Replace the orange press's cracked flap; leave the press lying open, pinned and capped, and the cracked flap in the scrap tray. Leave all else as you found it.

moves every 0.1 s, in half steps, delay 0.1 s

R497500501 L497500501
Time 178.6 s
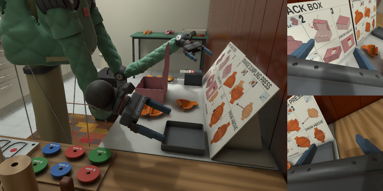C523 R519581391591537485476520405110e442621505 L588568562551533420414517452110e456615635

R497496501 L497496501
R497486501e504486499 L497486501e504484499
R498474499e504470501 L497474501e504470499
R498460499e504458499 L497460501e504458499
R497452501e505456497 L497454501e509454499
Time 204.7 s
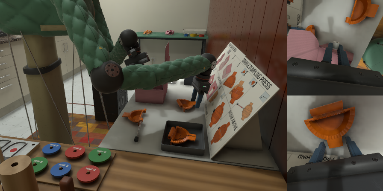C523 R565614497483598498490500599055e468556430 L502584498537589474410541512016e440584620

R499500502500500500490
R499500502500500500490
R497498501500500500490
R497486501
R496470499
R492454491499500497500
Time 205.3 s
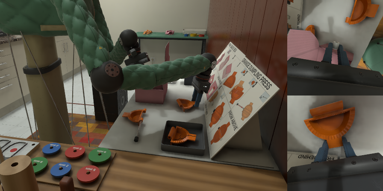C523 R565613497483598498490500599039e468556430 L503584498537589474410541512016e440584620

R485444481499502496500
R470444457498504493500
R454450435498506493500
R439460420498508493500
R429468414497510495500
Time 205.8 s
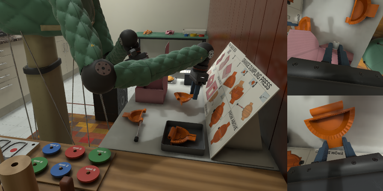C523 R559600488487599497492502600039e462552419 L502584498537589474410541512016e440584620

R415478416494512498500
R407488424494514500500
R399502436492516504500
R401514450493518508500
R412528461493516510500
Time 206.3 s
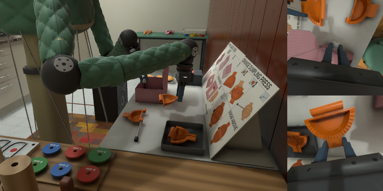C523 R537595467489599494504506600039e440544399 L502584498537589474410541512016e440584620

R431536472495512509500
R453544483496508507500
R473546492499506504500
R488540498
R494530500
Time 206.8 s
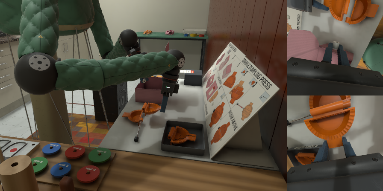C523 R521605460482598492514511598039e428542394 L502584498537589474410541512016e440584620

R497514501
hold
hold
R497506501497500501500
R495510503
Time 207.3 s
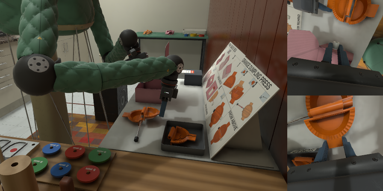C523 R520609460482598492514511598039e427543394 L502584498537589474410541512016e440584620

R495512503
R496510501
R497508503
hold
R499504504502500501500
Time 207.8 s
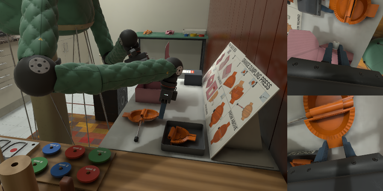C523 R520611460481598491514511598039e427544395 L502584498537589474410541512016e440584620

R499506504504500499500
R499508502507500498500
R497508501509500499500e495494494
R497510501511500499500
R497508501511500497500
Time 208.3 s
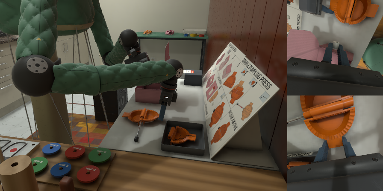C523 R520613460482598497514506599039e425544395 L502584498537589474410541512016e440584620

R497506501
R499504502503500499500
hold
hold
hold
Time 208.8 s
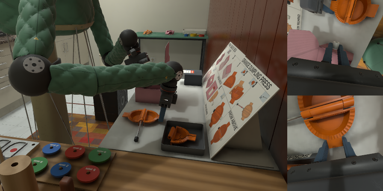C523 R520614461482598502514501599039e424543394 L502584498537589474410541512016e440584620

R497502501500500500513 L497500501500500500490
hold
hold
hold
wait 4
R499490502
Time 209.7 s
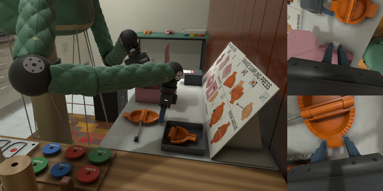C523 R520615461482598502514501599052e424543394 L502584498537589474409541512015e440584620

R499474502
R497456495499508496500
R492442487501518492500
R482444471502532486500 L497506497
R473452454500548479500 L495514488503496499500
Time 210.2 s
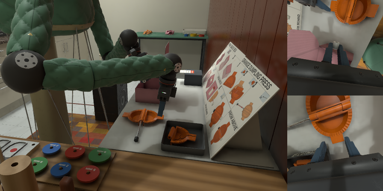C523 R519604458486599503523500597052e422540391 L502584498537589474409541512015e440584620

R465462439498562479500e419432445 L493524477503494499500e500500473
R460474435499566483500e421432452 L490532472504492499500e498502468
R460482433500566485500 L493540470504490499500e494502465
R456490427504568493500 L496552473e493502470
R452492420510574503500 L500564479e492502485
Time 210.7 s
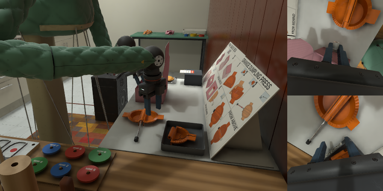C523 R510596442505600505571492570052e401525379 L501592491538590480409541508015e439584614

R449500417520574510500 L506574487498504499500e496502499
R450506419528570517500e411502516 L512578495496508501500e502500513
R453508429534562519500 L513572493496512501500e506498514
R462508440535552515500 L509556484496510501500e509496499
R469510452530542510500 L502536473496508501500
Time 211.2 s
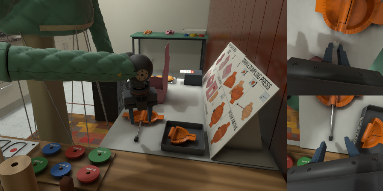C523 R498597421502597526599495514052e377522381 L504610487537590476409541512015e437585616

R476514463525534506500 L498516472
R481516473522526505500 L496504480
R488518486516518503500
R491518495510510501500 L498500499
hold
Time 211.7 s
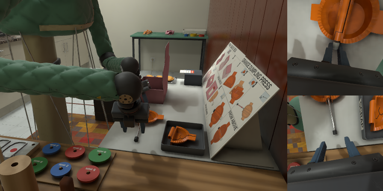C523 R493601413506589545599500488052e366528388 L504613482536590474410540514015e438585612

R497502501500502500500
hold
hold
R500512506498500499478
R502526513
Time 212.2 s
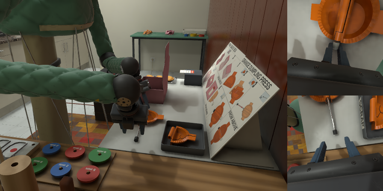C523 R493601413507589545599500486052e365529389 L504613482536590474410540514015e438585612

R502538520
R502546526
R503544524500500500500
R502540521
R499530516
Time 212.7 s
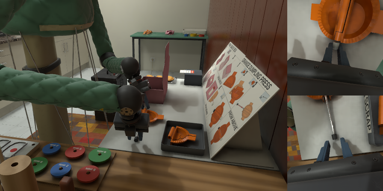C523 R494612418506589545599500486030e367533392 L504613482536590474410540514015e438585612

R498520512
R498510508
R499504504
hold
hold
R499500502500500500470 L497500501501498498500
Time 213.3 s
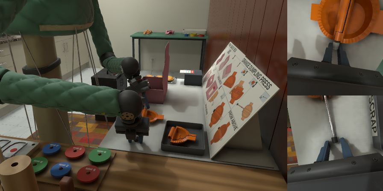C523 R494616420506589545599500486030e368536394 L504613482536590474410540514015e438585612

L496500501
R497496501496500501500 L496500499
R497490501491500501500 L497500497
R497486501489500501500 L497502497
R497486501487502500500
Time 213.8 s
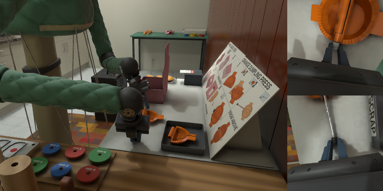C523 R494614420506591541599500486015e369535393 L503613481537589474410541513015e437585611

R498488506489502501500 L498500499
R499492508493500502500
R500496513
R501500515 L499502502
R500500515
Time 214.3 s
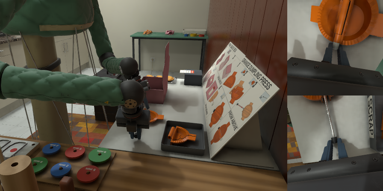C523 R494612422505593535599500486015e369533391 L503613481537589474410541513015e437585611

R499500510
hold
hold
hold
R501500511499500496500
R502500520497498491500 L497500501499498502500
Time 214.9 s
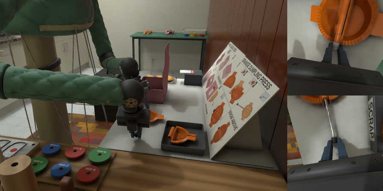C523 R494612423505593535599500486015e369534392 L503613481537589474410541513015e437585611

R503502530495498482500
R503502537496500472500
R504500541496500465500
R504498541494500465500
R507500538494500467500
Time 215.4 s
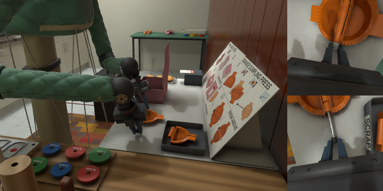C523 R496612432525591532597478487015e361538399 L503613481536590474409540512015e437585610

R504500533496500472500
R504500527498500480500
R502500521499500489500
R502500521500500494500
R501500523
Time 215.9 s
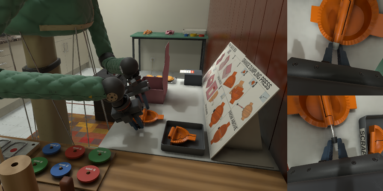C523 R497612439542586530591460488015e351543409 L503613481536590474409540512015e437585610

R500502521
R500500519e506504500
R501500517e507502498
R501500515
R500502515
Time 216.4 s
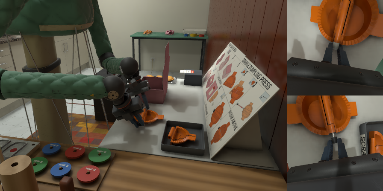C523 R498612444543585530590459488015e351545411 L503613481536590474409540513015e437585610

R500500515
R500500515
R500500513 L498500499
R500500513 L497500495
R500500515500500500500 L497500491
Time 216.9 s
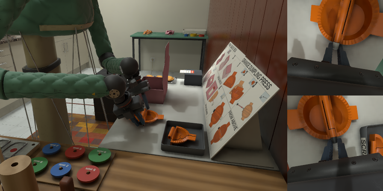C523 R498612446543586529590459488015e352546412 L503613481536590475409540512015e437585610

R499502516 L495500488498502499500
R499502516 L495498488
L495498488
hold
hold
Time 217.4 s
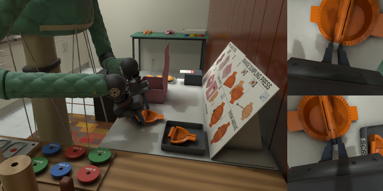C523 R498612447543586528590459488015e352547413 L503613480536590476409540513015e437585609

hold
R498500512 L496500492e508498496
R498500508502498501500 L497500497498500499500
R498502506500500500500 L498500499
R499502502 L497500501
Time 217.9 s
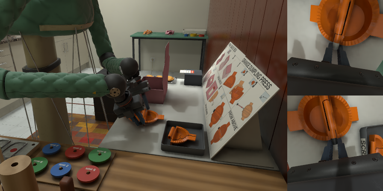C523 R498612447543586528590459488015e352547413 L503613480537590476409540513015e438584610

R498502499 L497500503500500500500
hold
L499500504
hold
hold
L497500501
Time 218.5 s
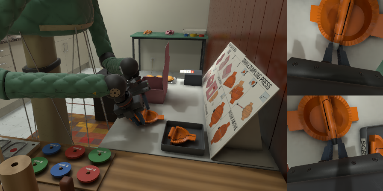C523 R498612447543586528590459488015e352547413 L503613480537590476409540513015e438585610

hold
R498500499498500499500
hold
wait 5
R497502501498502499515 L499500502500500500513
hold
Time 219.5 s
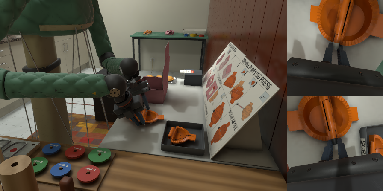C523 R498612447543586528590459488015e352547413 L503613480537590476409540513015e438585609

L497500501
hold
hold
hold
hold
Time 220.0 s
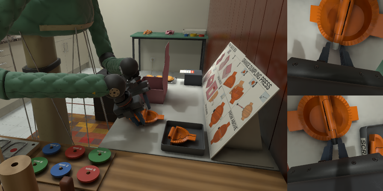C523 R498613446543586527590459487027e351548414 L503613480537590476409540513028e438585609

hold
R494492498 L496494505
R489480494 L491480510
R478462489 L483462515
R470444482 L475446519e499500508
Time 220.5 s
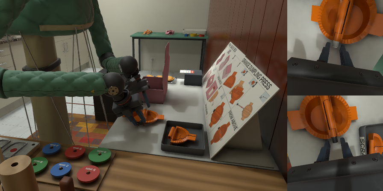C523 R497610446543586527590459488030e350546413 L502611481536590476409540513028e437585610

R459434477 L467434525e500500513
R452432472 L461430532e494502513
R451436470 L458436533e490504512
R455446471 L463444530e491502510
R463460478 L471458524e492502506
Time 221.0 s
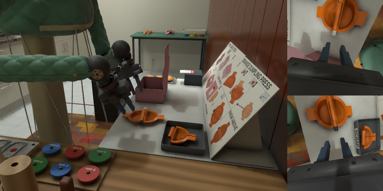C523 R486593438543586527590458488030e339533408 L493593488537590476409540513028e435585614

R472470483 L477468520e495500503
R482482490 L484482512
L492494506
R496500501
hold
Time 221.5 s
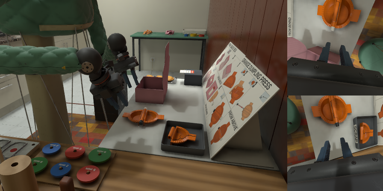C523 R481587435543586527590459488030e333526407 L489587492537590476409540513028e433586616

hold
L497500501
hold
hold
hold
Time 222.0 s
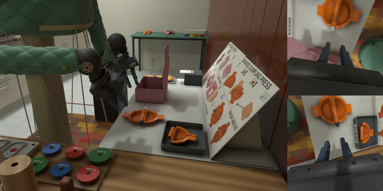C523 R481587435543586527590459487030e333526407 L489587492537590476409540513028e433586616

hold
hold
hold
hold
hold
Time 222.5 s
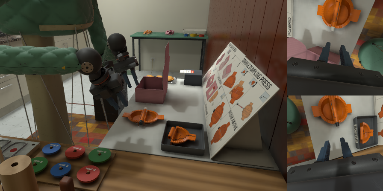C523 R481587435543586527590459487030e333526407 L489587492537590476409540513028e433586616

done
